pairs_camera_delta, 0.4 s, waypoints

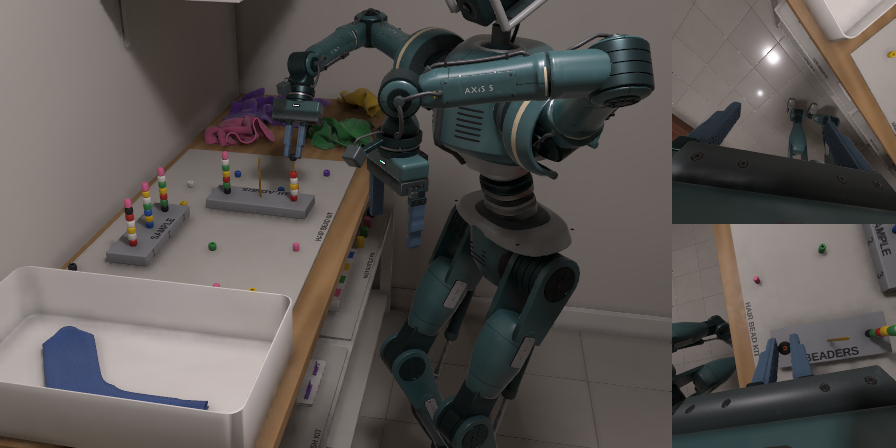R -100 -166 1732, -12 99 -5, -98 -11 17, 17. L 91 -1 1161, -1 89 46, -41 -42 81, 110. Base. Camera 805, 1 -89 -46

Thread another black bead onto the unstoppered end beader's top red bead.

R: position x=+0 y=+18 z=+9 rotation rx=+0.0 ry=+0.0 rz=+0.0 grip=-10 | L: position x=+0 y=+0 z=+0 | base forward=+0 left=+0 turn_left=+0.0
